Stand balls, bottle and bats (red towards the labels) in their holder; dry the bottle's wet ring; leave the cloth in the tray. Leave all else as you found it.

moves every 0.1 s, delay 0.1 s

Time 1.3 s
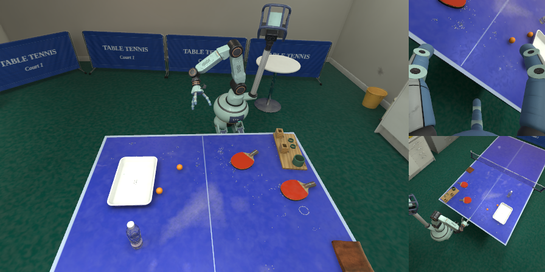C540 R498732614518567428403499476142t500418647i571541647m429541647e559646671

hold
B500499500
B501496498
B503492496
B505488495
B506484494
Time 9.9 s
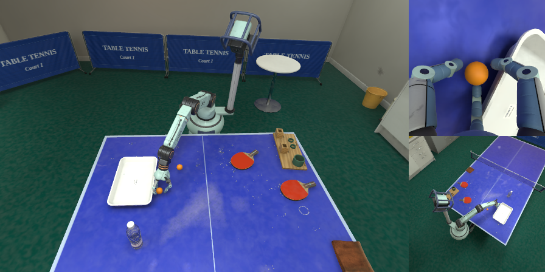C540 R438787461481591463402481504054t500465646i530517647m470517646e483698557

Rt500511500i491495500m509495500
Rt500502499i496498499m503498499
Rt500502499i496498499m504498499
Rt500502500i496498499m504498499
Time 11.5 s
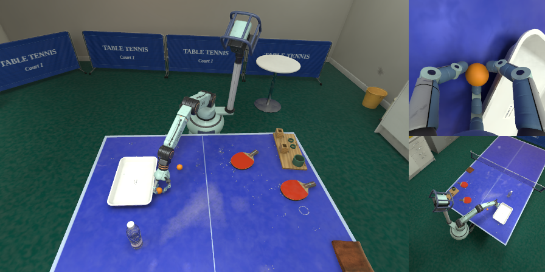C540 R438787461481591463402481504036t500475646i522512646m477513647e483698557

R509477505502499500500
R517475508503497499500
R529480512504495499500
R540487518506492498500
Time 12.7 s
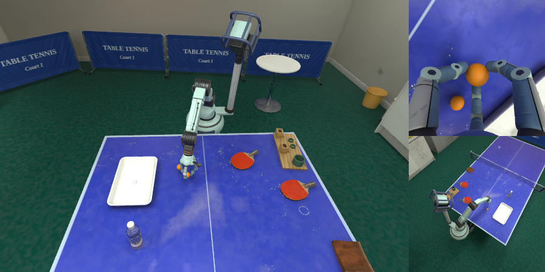C540 R482772481494597476405487471035t500475646i522512646m477512647e502671570

R549496520504488499500
R548495519504488498500
R549495516503487498500
R550496512502486498500
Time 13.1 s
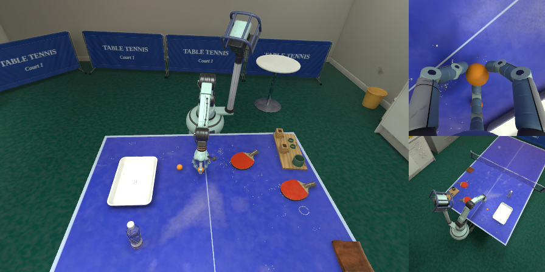C540 R501771489499598480411489455035t500475646i522512646m477512647e510664576

R551496509501486498500
R552495507500486498500
R552496508500486498500
R552496509500485498500
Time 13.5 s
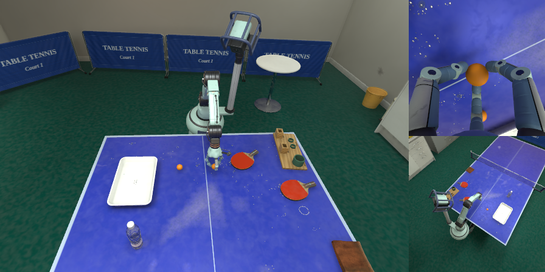C540 R526768495505598482424492436035t500475646i522512646m477512646e516662579

R551496510500486498500
R551496511500486498500
R551496513500486498500
R550496515500485498500
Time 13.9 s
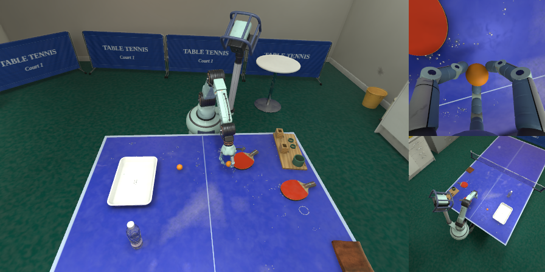C540 R549767500511598484439494421035t500475646i522512646m477512646e523661581

R549497517500485498500i497499500
R548497518500486498500
R549497521500486498500
R547497522500486498500i497499499
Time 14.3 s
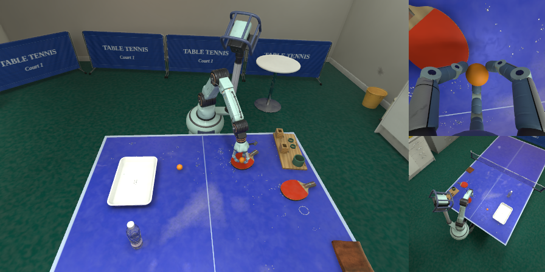C540 R570765507516598487458495409035t500475646i522512647m478512646e529660583

R546497524500485498500
R546497526500485498500
R544497528500486498500
R543497528500486498500
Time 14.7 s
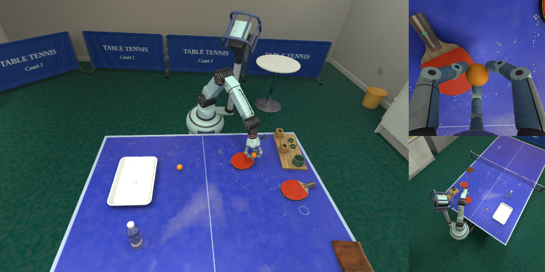C540 R588764516520597490476495403035t500475646i522512647m478512646e536660586

R543497530499486498500
R543498531499486498500
R542498531500486498500
R542498530500486498500
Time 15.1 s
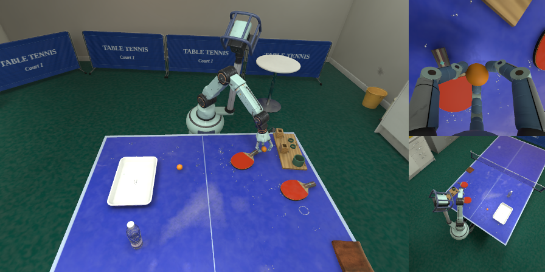C540 R610763531525597494500494400035t500475646i522512647m478512646e542660590

R543498530499485497500
R544498529499486497500
R545499526499487497500
R547499524498487496500
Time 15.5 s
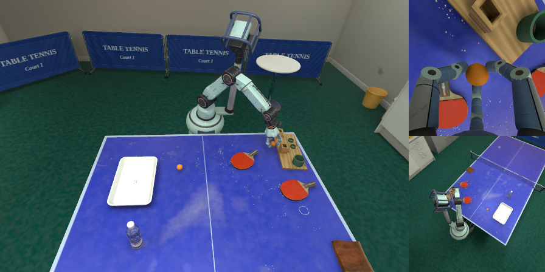C540 R629762545528596498521492403035t500475646i522512647m478512646e550662592

R547500522497488496500
R548500521497488496500
R548501521498489495500
R547503520498490495500
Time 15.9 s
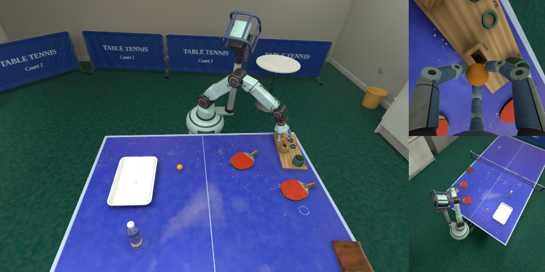C540 R649762555533594501538487409035t500475646i522512647m478512646e560667594

R542505518497491496500
R536507515497492497500
R525506511499495497500
R516505507499497498500
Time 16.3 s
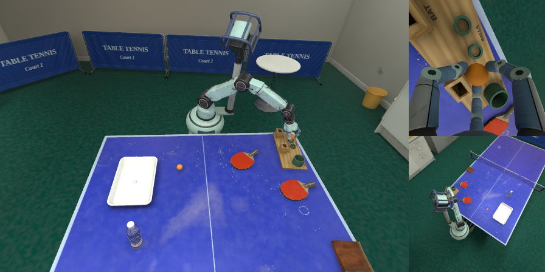C540 R668764563537593502550482415035t500475646i522512647m478512646e571675596

R508502503499498499500
R503501501500499499500
R501500500
hold
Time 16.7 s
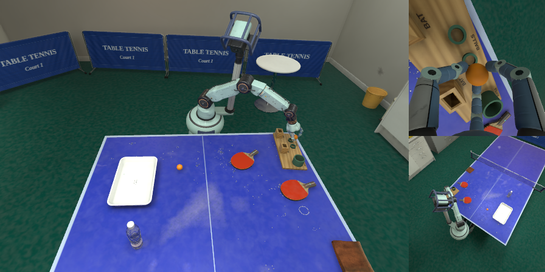C540 R672765565539592503553480417035t500475646i522512647m478512646e574678597

hold
R501507500
R503515499
R505522498
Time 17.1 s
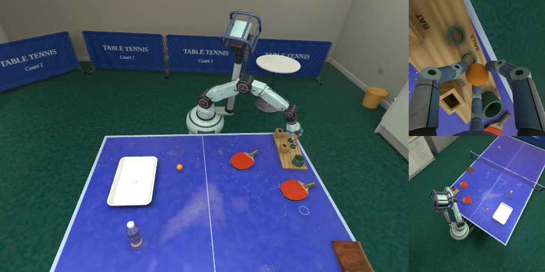C540 R673765565539592503553480417035t500475646i522512647m478512646e574678596

R505525498
R504522498m503498499
R503517499
R502513499
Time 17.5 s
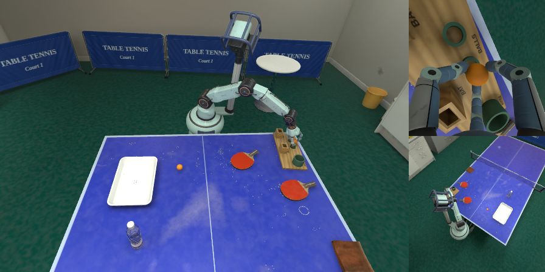C540 R675776565539592503553480417035t500475646i522512647m477512646e578684595

R501511500
R500509500i497498499m504499499
R500508500t500501500i498499499m503499499
R500505500i499500500m501500500
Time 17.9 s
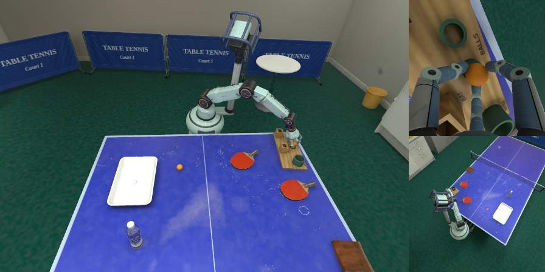C540 R675781564539592503553480417035t500475646i522512647m477512646e579686594

Rt500499500i501501500m499500500
Rt500497500i503502500m497502500
Rt500494500i504503500m495503500
Rt500491500i507505500m493505500
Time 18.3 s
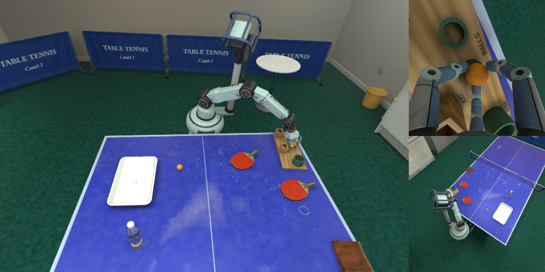C540 R675782564539592503553480417037t500474646i523513647m476513647e579687594

hold
hold
Rm499501500
hold
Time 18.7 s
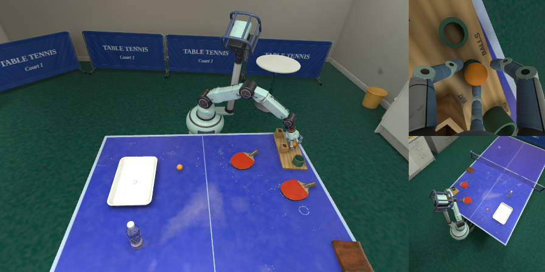C540 R675782564539592503553480417053t500465646i530517647m470517647e579687594

hold
hold
R498492500
R496482500t500498500i502501500m498501500
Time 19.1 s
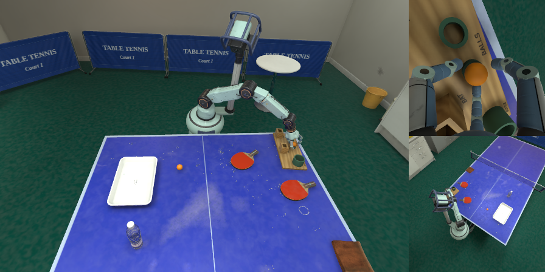C540 R675782564539592503553480417054t500465646i530517647m470517647e579687594

R493472499
R488466498500501500500
R479464495501504500500
R469466493501506500500
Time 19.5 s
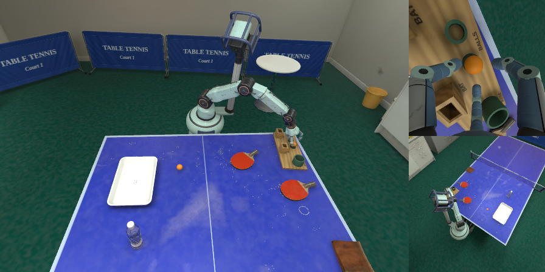C540 R672771564540592503552480417058t500463646i532518647m468518647e575680595

R459474491502507501500
R453483489503508502500
R450488488503509503500
R450492488503510503500
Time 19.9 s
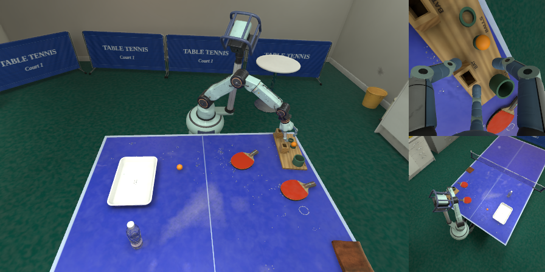C540 R655760560539592501543483411058t500463646i532518647m468518647e561667596

R450495486502511503500
R450496484502511503500
R451497481502512502500
R453499478502513502500
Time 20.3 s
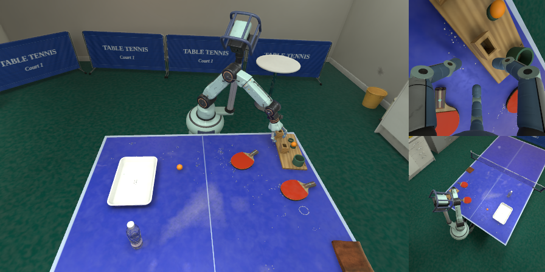C540 R633757554536593498529487405058t500463646i532518647m468518647e547658597

R454500475501514502500
R455501473501514502500
R455501472500514501500
R456502472500514501500
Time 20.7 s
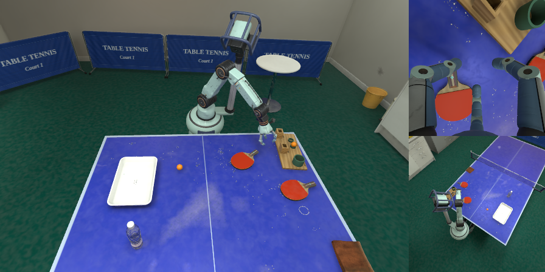C540 R615757544534594494511489401058t500463646i532518647m468518647e537654597

R455502472500515501500
R455502472500515501500
R454503473499515501500
R454504475499515502500
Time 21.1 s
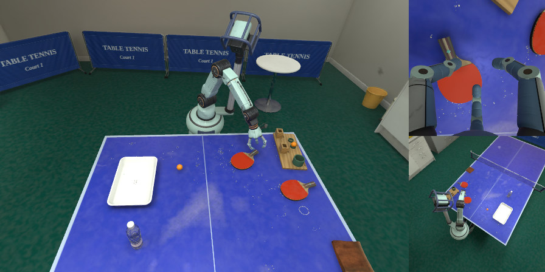C540 R594757530531594486487490401058t500463646i532518647m468518647e530652597

R453503477500515502500
R452503478500515501500
R451503479499515501500
R451504482499515501500
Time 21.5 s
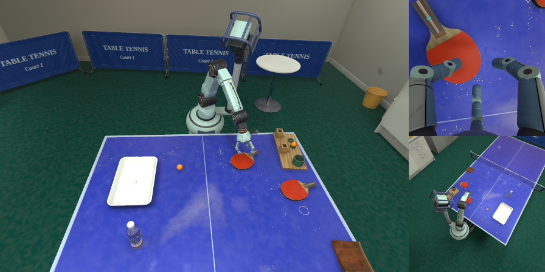C540 R573759519526594480465489407058t500463646i532518647m468518647e524652596

R450504485500515502500
R449504487500515502500
R449504490499515501500
R448504492499516501500
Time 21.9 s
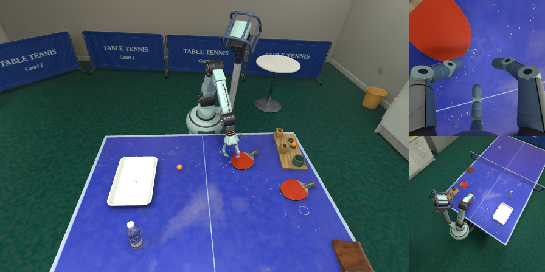C540 R554760512520595475448489415058t500463646i532518647m468518647e520651596

R448504495500515502500
R447504497500515502500
R447505499500515502500
R447505502500516502500
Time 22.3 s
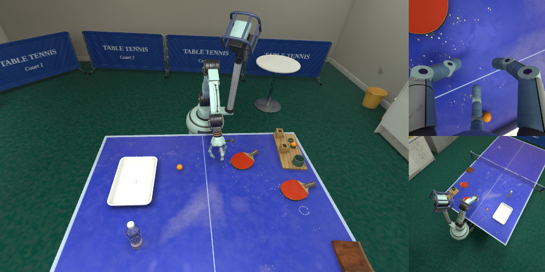C540 R528762509512595470428487431058t500463646i532518647m468518647e515651596

R448505504500516502500
R449505505500515501500
R448506507500515501500
R448506508500515502500
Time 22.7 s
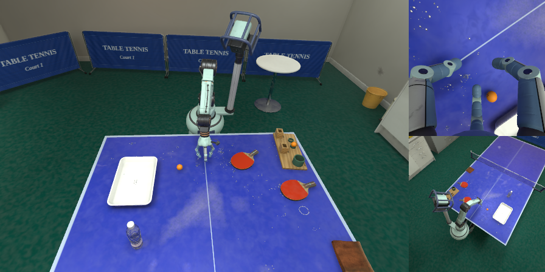C540 R508764510504595468416486448058t500463646i532518647m468518647e510650596

R448506508500515502500
R450506507500515502500
R453506506500514502500
R460505505500512501500
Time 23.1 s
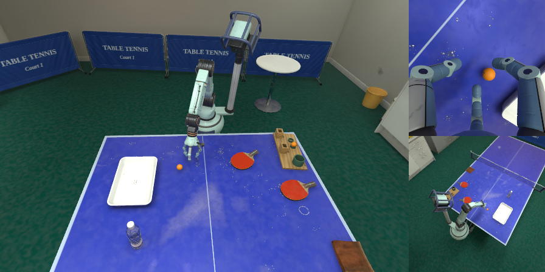C540 R482767513495595468406485470058t500463646i532518647m468518647e505651595

R470504504499508501500
R481502502499505501500
R491501501500503501500
hold
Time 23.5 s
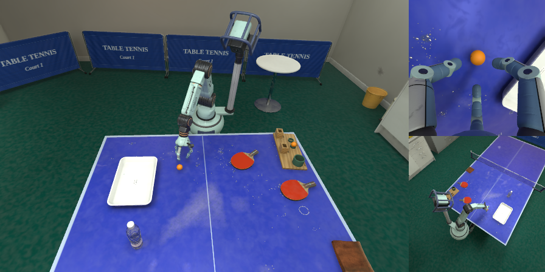C540 R468769514490594468403484483058t500463646i532518647m468518647e502653593

R500500500
hold
R500502500
R499509498
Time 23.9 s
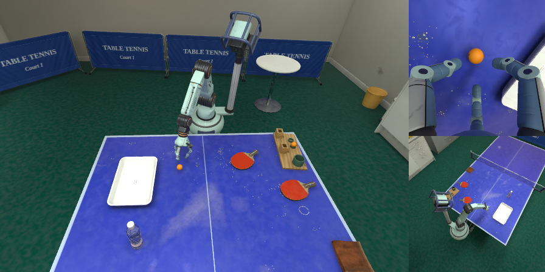C540 R468769514489594469403484484058t500463646i532518647m468518647e502653593

R498517495
R497525493
R497531492
R497528492
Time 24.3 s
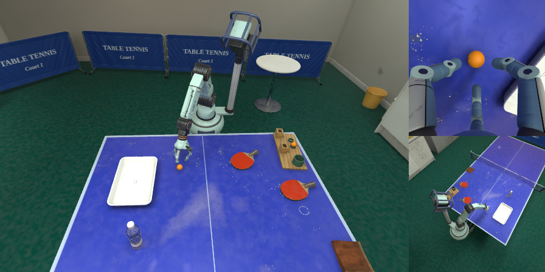C540 R467776513489594469403484484058t500463646i532518647m468518647e500656588

R498522493
R498517495
R498514496
R499508497
